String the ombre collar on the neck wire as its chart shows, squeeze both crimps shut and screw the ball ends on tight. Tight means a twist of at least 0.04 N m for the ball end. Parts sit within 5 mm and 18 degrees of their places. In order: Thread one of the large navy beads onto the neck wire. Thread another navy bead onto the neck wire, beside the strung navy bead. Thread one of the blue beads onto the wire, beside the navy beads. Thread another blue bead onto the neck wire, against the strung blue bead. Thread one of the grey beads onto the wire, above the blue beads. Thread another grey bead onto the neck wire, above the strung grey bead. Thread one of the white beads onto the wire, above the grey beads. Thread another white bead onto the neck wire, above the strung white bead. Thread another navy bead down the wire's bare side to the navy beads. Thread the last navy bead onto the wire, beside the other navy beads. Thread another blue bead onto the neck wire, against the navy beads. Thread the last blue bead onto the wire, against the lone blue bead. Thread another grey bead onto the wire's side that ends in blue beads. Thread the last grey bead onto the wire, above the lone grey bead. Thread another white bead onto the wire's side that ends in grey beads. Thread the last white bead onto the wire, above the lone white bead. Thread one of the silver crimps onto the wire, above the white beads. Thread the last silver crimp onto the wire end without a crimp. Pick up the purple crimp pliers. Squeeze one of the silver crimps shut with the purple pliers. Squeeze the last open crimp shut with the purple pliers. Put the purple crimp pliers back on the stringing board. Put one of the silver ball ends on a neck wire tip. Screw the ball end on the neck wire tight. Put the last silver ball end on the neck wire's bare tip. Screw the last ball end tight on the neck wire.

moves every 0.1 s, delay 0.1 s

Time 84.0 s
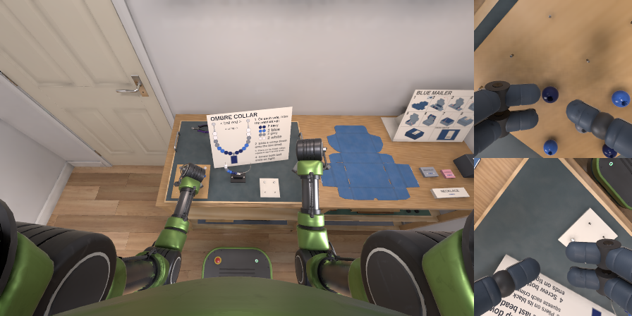C560 R571684344500600499433500426020t500481629i512518631m488518631e558654249 L446732345500600500433500575020t500519629i512482631m488481631e448654249

L499510499
hold
hold
hold
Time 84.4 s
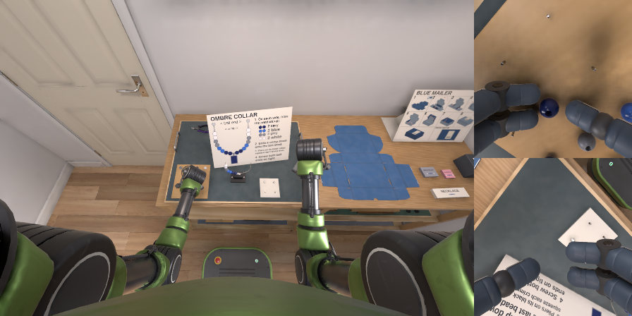C560 R571684344500600499433500426020t500481629i512518631m488518631e558654249 L446736345500600500433500575020t500518629i512482631m488481631e448654250

Lt500497501i500504500m500504500
Lt500496501i500505500m500505500
L500502498i500505500m500505500
Lt500496501i500505500m500505500
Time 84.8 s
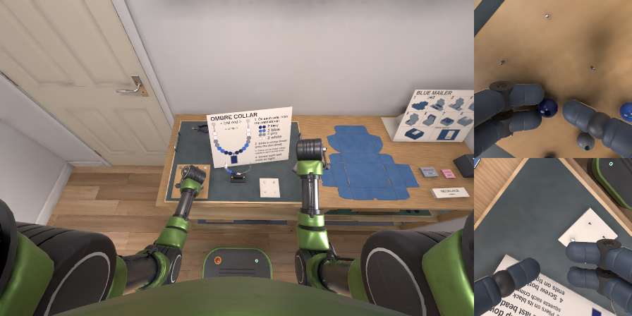C560 R571684344500600499433500426020t500481629i512518631m488518631e558654249 L446736346500600500433500575013t500516629i512485631m488485631e448654250

Lt500496501i500505500m500505500
Lt500496501i500502500m500505500
Lt500501500m500501499
Lt500499499i500502499m500501499
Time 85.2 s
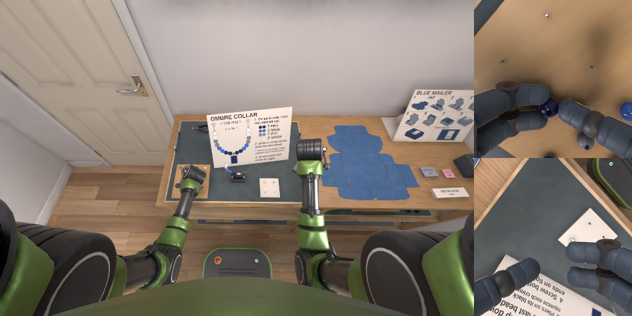C560 R571684344500600499433500426020t500481629i512518631m488518631e558654249 L446736346500600501433500575006t500512629i512488631m488489631e448654251

Lt500497498i500504498m500502498
Lt500495498i500504497m500503498
Lt500496498i500504498
hold
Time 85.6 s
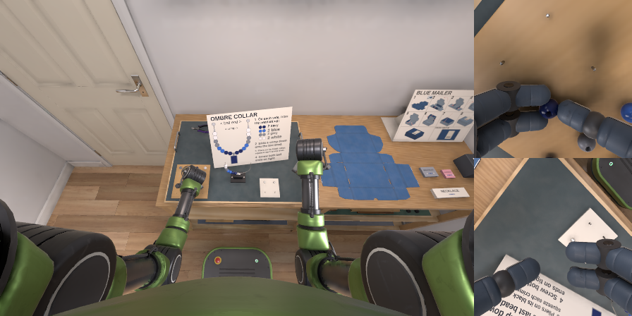C560 R571684344500600499433500426020t500481629i512518631m488518631e558654249 L446736346500600500433500575005t500511628i512489630m488489630e448654250

Lm500503499
hold
hold
L500497498
L500492499
